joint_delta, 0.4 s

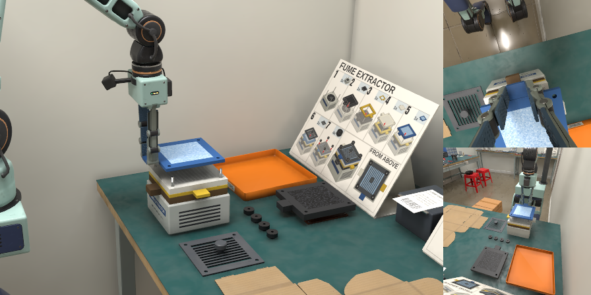R joints -40 9 -32 122 6 50 3, 397 62 177, 0 1 -100, -2 100 1, 31. Torso joints 326. Base. Camera -48 -1366 806, 37 85 -38, 92 -39 1

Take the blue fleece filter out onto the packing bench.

R418505561476489514650489 B500500500
